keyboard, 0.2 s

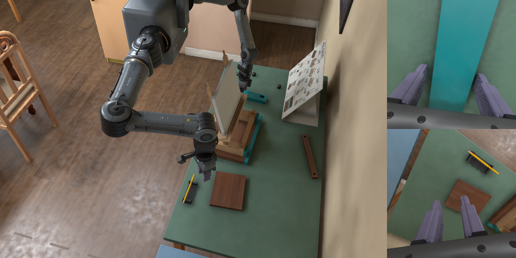R 16 1132 751, 0 100 0, -44 0 90, 30. L 263 1447 1538, 0 100 0, 36 0 93, 76. Base. Camera 1464, -2 75 66, 100 2 0

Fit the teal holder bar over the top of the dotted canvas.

L> f1 x40
